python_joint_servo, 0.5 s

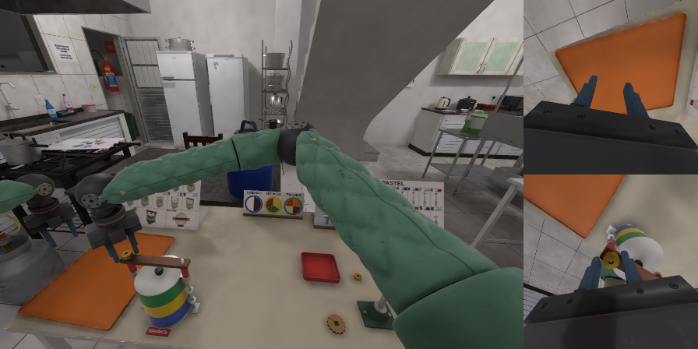R joints 99 2 -101 96 -82 79 63, 633 278 246, -1 0 -100, 50 -87 0, 37. L joints 95 64 -104 87 92 -80 -115, 819 558 181, -1 0 -100, 66 -75 0, 48. Torso joints 701. Base. Camera 154 -12 710, 87 -20 -46, -22 -98 1
right.servo_j([1.735, 0.027, -1.756, 1.669, -1.426, 1.371, 1.094])
right.gripper.move(0.037)
left.servo_j([1.654, 1.112, -1.819, 1.525, 1.610, -1.396, -2.011])
left.gripper.move(0.048)
torso.move(0.701)
base.move(0.000, 0.000, 0.000)

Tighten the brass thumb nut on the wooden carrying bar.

right.servo_j([1.697, 0.030, -1.721, 1.667, -1.461, 1.413, 0.007])
left.servo_j([1.652, 1.111, -1.819, 1.525, 1.610, -1.395, -2.011])
torso.move(0.702)
